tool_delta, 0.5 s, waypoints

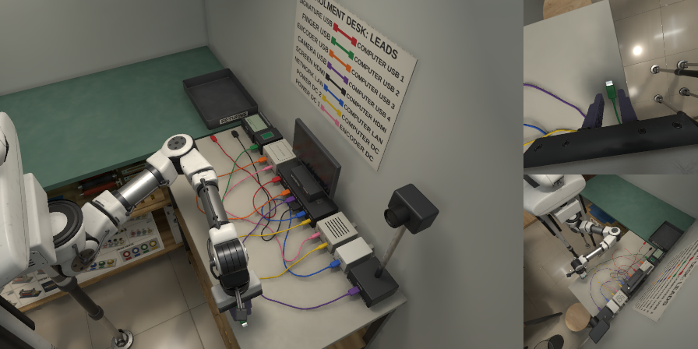R -46 935 355, 7 98 -16, -90 0 -43, 26. Base. Camera 976, 0 75 66, 100 -1 0

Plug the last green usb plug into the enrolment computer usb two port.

R494501526500501500500
